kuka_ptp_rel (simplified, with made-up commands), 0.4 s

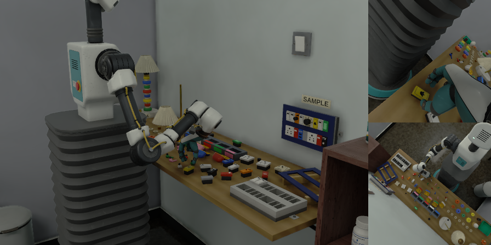R joints 0 27 120 71 -114 -77, 294 -221 63, 0 0 -100, -34 94 0, 37, tips 15 21 124, 24 73 125, 6 73 125, -10 40 67, -22 39 60. Torso joints 437. Base. Camera -558 -1602 682, 50 83 -27, 86 -52 -1

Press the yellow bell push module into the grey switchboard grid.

PTP_REL {A1 -0.01, A2 -0.25, A3 -0.10, A4 -0.30, A5 -0.09, A6 -0.15}
GRIP(37.4)
